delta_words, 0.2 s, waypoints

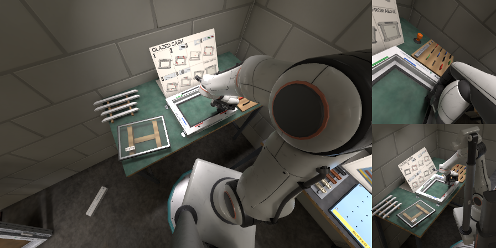R 202 655 478, -1 100 1, 87 1 50, 0, tips 30 63 114, 25 68 177, 9 62 106, -14 57 94, -31 55 85. Base. Camera 698, 0 87 49, 100 0 0

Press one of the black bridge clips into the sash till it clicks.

R right 8 down 10 near 2 tipaway 0t500499500i500500500m500500500r500499500l500500500 B500500500
